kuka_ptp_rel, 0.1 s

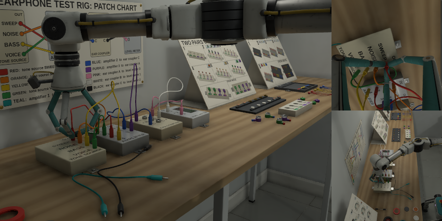R joints 95 -6 -92 38 91 -87 92, 763 46 24, 0 0 -100, 68 -74 0, 6, tips 0 -10 167, 8 5 166, -8 5 167. Torso joints 258. Base. Camera 66 516 318, 62 -75 -25, -77 -64 0

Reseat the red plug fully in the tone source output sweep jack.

PTP_REL {A1 0.01, A2 0.11, A3 0.03, A4 0.25, A5 -0.04, A6 -0.01, A7 0.14}
GRIP(0.0)
